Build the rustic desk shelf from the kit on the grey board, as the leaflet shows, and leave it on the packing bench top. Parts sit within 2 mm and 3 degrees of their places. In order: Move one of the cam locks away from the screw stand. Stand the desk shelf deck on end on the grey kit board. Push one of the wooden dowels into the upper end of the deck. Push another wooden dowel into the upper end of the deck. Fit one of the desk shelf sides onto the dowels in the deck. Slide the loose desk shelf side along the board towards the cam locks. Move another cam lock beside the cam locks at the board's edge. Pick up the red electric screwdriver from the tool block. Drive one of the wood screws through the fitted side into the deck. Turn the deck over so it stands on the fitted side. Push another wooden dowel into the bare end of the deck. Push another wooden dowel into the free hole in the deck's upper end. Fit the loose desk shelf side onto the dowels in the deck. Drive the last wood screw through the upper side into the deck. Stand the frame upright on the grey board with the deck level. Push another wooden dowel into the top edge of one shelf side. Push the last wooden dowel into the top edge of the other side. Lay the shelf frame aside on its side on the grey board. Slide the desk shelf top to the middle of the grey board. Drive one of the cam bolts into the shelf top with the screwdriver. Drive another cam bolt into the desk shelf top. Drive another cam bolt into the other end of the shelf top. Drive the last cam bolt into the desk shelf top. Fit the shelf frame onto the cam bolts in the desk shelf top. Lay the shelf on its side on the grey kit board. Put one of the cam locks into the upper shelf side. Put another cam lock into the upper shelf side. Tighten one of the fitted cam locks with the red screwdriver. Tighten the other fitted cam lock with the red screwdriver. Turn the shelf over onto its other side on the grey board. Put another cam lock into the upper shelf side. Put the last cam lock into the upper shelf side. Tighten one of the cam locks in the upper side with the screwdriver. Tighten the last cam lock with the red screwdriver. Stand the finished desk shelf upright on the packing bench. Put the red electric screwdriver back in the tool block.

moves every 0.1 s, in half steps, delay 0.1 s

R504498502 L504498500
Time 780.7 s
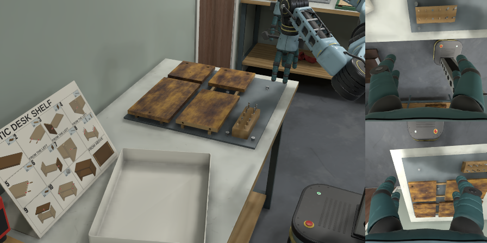C531 R599644668500600500455500410112t519434631i519566631m481566631r481434631e651600723 L584645577500600500545500590112t519566631i519434631m481434631r481566631e617624517

R504494500 L504492502
R504480500e498482498 L502478502e498480500
R502462500e498464498 L502460502e498462500
R502446502e500448500 L502446500e500446500
R504442502e500446500 L504444500e500444500
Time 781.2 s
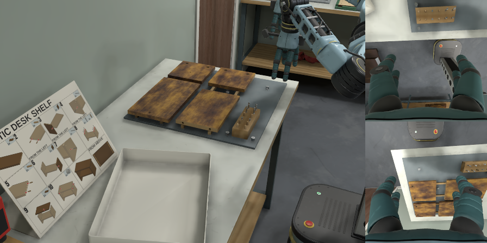C531 R599640668500600500455500410112t519434631i519566631m481566631r481434631e651595723 L584640577500600500545500590112t519566631i519434631m481434631r481566631e617619517

R504448502e500448500 L504450500e500448500
R504466500e498464500 L504466502e500462500
hold
hold
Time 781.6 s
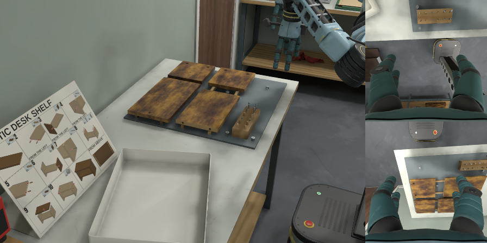C531 R599632668500600500455500410112t519434631i519566631m481566631r481434631e651588723 L584633577500600500545500590112t519566631i519434631m481434631r481566631e617612517

R502498502
hold
hold
hold
B500500504
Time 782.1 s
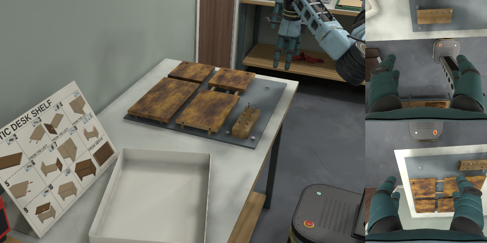C531 R599632668500600500455500410112t519434631i519566631m481566631r481434631e651588723 L584633577500600500545500590112t519566631i519434631m481434631r481566631e617612517

L502498500 B501500515
L502498500 B502500531
B503499547
B504499560
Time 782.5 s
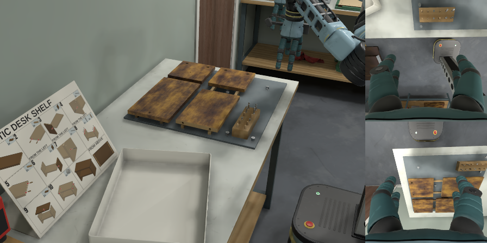C531 R596632663500600500461500408112t519434631i519566631m481566631r481434631e643588720 L586633571500600500539500592112t519566631i519434631m481434631r481566631e625612512

B504499569
B504500574
B504499576
B505499574
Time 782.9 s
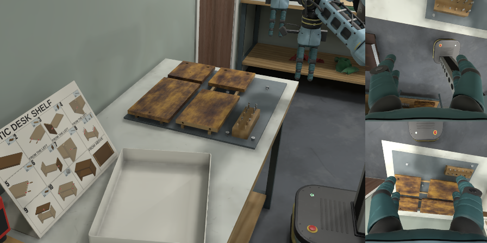C531 R589632644500600500479500402112t519434631i519566631m481566631r481434631e623588709 L597633552500600500521500598112t519566631i519434631m481434631r481566631e647612502

B504499568
B504500559
B503500547
B502500532
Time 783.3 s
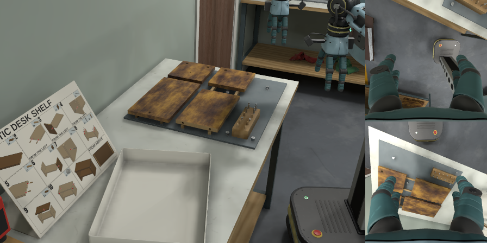C531 R585632626500600500498500400112t519434631i519566631m481566631r481434631e607588697 L610633537500600500502500600112t519566631i519434631m481434631r481566631e667612497

B501500515
hold
hold
hold
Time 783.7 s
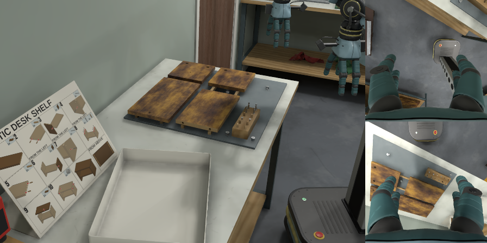C531 R585632621500600500502500400112t519434631i519566631m481566631r481434631e605588695 L614633534500600500498500600112t519566631i519434631m481434631r481566631e671612496

hold
hold
R496500502498502500500
R464510514490520504500
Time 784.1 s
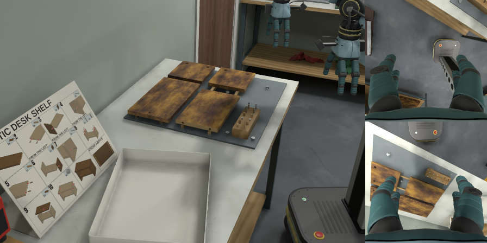C531 R585632621500600500502500400112t519434631i519566631m481566631r481434631e605588695 L613633534500600500498500600112t519566631i519434631m481434631r481566631e671612496

R398534541476554512500e494552548
R325570589464594520500e499590584
R273610656460626526500e511622610
R272638714466636528500e529626618
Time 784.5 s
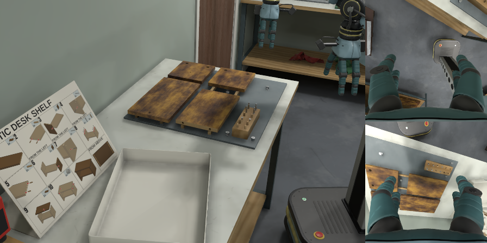C531 R566639629491599488469486406112t519434631i519566631m481566631r481434631e605600706 L614633534500600500498500600112t519566631i519434631m481434631r481566631e670612496

R318638732480622528500e541608604 Le500498498
R388606687492588522500
R449558610498548514500
hold
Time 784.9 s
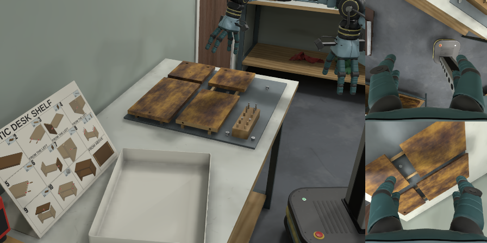C531 R536660663470595488422469446112t519434631i519566631m481566631r481434631e611614720 L613632534500600500498500600112t519566631i519434631m481434631r481566631e671612496

hold
hold
R500500502
hold
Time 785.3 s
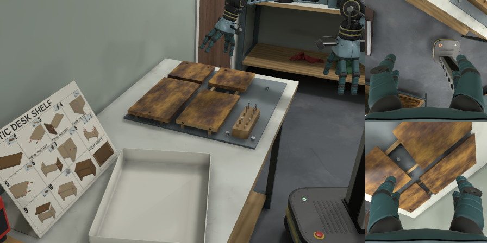C531 R535661666468594490420467450112t519434631i519566631m481566631r481434631e611614721 L613633534500600500498500600112t519566631i519434631m481434631r481566631e671612496

L502500502500502500500
L500502500502504500500
L496506496504510502500
L492512492508516502500e504514502
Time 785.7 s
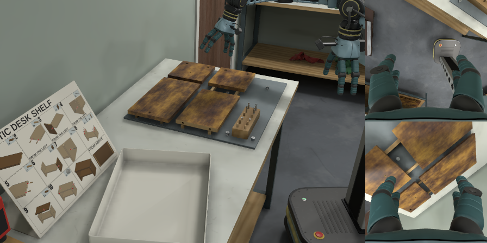C531 R535661666468594490420467449112t519434631i519566631m481566631r481434631e611614721 L613633534500600501499499600112t519566631i519434631m481434631r481566631e671612496

L488518490510524502500
L482524490512532504500
L478530490516540506500e504526504
L472538492518548510500e492546506
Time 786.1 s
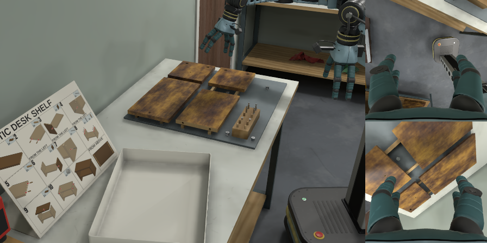C531 R535661666468594490420467449112t519434631i519566631m481566631r481434631e611615721 L610636532500600507514493599112t519566631i519434631m481434631r481566631e672615496

L466544498520556512500e488558506
L458552506520564514500e478558508
L452556516520570518500e470556512
L446560528520578522500e464556514
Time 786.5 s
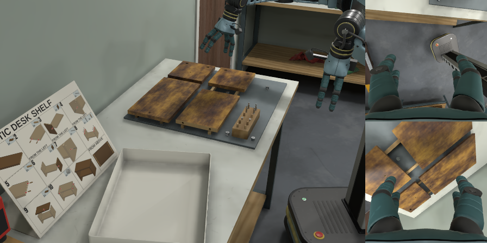C531 R535661666468594490420467449112t519434631i519566631m481566631r481434631e611614721 L604644532498598520546484587112t519566631i519434631m481434631r481566631e669625498

L440562542518586526500e452554518
L436562557516594528500e442550520
L431560569512600532500e430544525
L429556581506606534500e420536529
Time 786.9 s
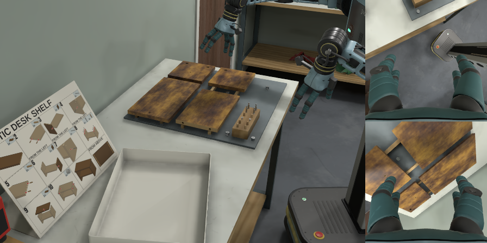C531 R535661666468594490420467449112t519434631i519566631m481566631r481434631e611614721 L594655539498595531585485551112t519566631i519434631m481434631r481566631e660633501

L429550589502608536500e414524531
L433544593496610536500e412510533
L437540593492610536500e410496535
L441534586486610536500e412484535
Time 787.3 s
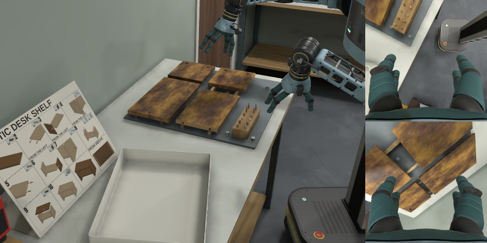C531 R535661666468594490420467449112t519434631i519566631m481566631r481434631e611614721 L581664554501594533599503490112t519566631i519434631m481434631r481566631e645636507

L445528578482606534500e416474535
L451524564478600532500e424466533
L454520550474592528500e434462531
L460516536472584524500e442458528
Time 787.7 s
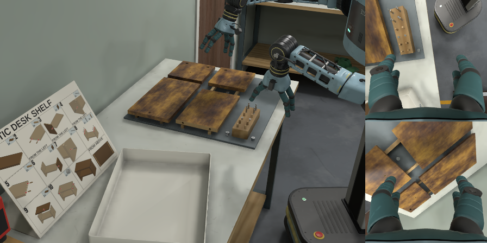C531 R535661666468594490420467449112t519434631i519566631m481566631r481434631e611614721 L572669566500597523573516433112t519566631i519434631m481434631r481566631e632631512

L464510524472574520500e450456526
L468506512472564518500e460460522
L472502506476552514500e468462518
L478500500480540510500e474470516
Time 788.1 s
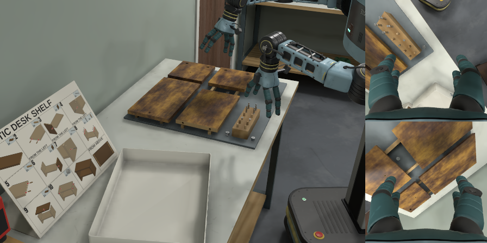C531 R535661666468594490420467449112t519434631i519566631m481566631r481434631e612614721 L565671570495600507536509407112t519566631i519434631m481434631r481566631e625624516

L486500498486528506500e482478512
L492498498492516504500
L498498500
L502500500498502502500
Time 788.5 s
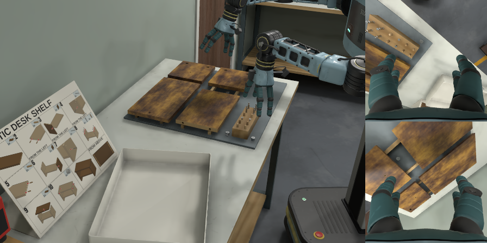C531 R535661666468594490420467449112t519434631i519566631m481566631r481434631e612614721 L562671570492600500520502402112t519566631i519434631m481434631r481566631e623621517

hold
hold
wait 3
L504496502
hold
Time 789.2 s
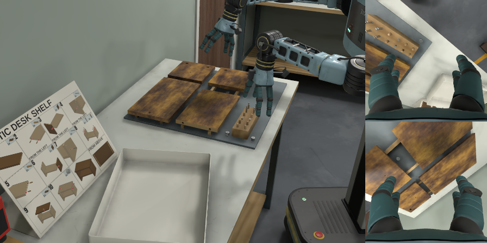C531 R535661666468594490420467449112t519434631i519566631m481566631r481434631e612614721 L562671570491600500520501402112t519566631i519434631m481434631r481566631e623621517

hold
L504498500
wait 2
R500504498500506502500t500503500i500497500m500497500r500503500 L504504502500504498500t500497500i500504500m500504500r500496500
R498508496500514504500t500512500i500488500m500488500r500512500 L506508502500508498500t500488500i500512500m500512500r500488500
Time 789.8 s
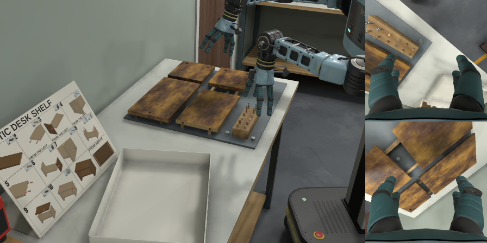C531 R535661666468594490420467450112t519434631i519566631m481566631r481434631e612614721 L562671570491600500520501402112t519566631i519434631m481434631r481566631e623621517

R494514492498522504500t500512500 L508512504500514496500t500488500i500512500m500512500r500488500
R492518490496528504500t500511500i500489500m500489500r500511500 L508514504500518496500t500489500i500511500m500511500r500489500
R490520488496530504500t500511500i500489500m500489500r500510500 L510516504498520496500t500489500i500511500m500511500r500489500
R490522488496532506500t500511500i500489500m500489500r500511500 L510518504498522496500t500489500i500511500m500511500r500489500
